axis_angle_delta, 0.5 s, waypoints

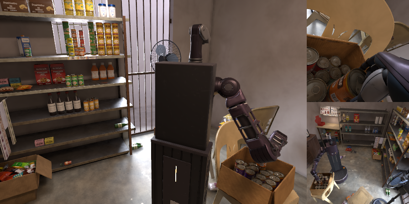R 337 -381 697, 0 0 -100, 95 30 0, 45, tips 13 0 105, 12 79 105, 5 37 62, -8 34 55, -18 32 49. Base. Camera -818 -234 1348, 84 45 -30, 47 -88 -1

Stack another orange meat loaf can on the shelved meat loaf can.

position: 0.1 0.1 0.0; rotation: -0.01 0.00 -1.00 34.6; gripper: 4.4; thumb: 0.0 0.2 0.0; index: 0.0 -0.2 0.0; middle: 0.0 0.0 -0.1; little: 0.0 0.0 0.0
base: 0.0 0.0 0.0
